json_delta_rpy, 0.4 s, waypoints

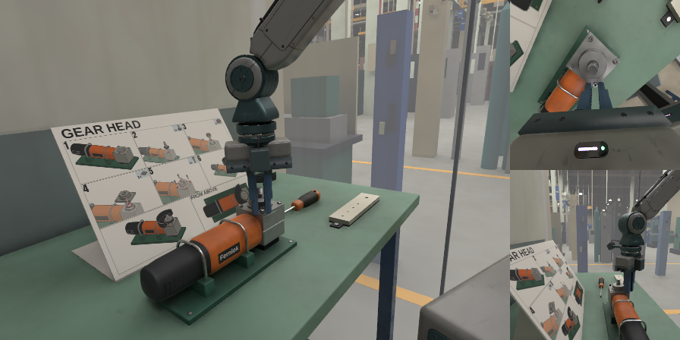R 445 265 106, 0 -1 -100, -43 -90 1, 12. Base. Camera -14 522 313, 85 -46 -25, -49 -87 -6

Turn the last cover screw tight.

{"arm": {"position": {"x": 9.3, "y": -7.9, "z": -0.6}, "rotation": {"roll": 0.8, "pitch": -0.2, "yaw": 0.3}}, "base": {"forward": 0.3, "left": 0.0, "turn_left": 0.5}}
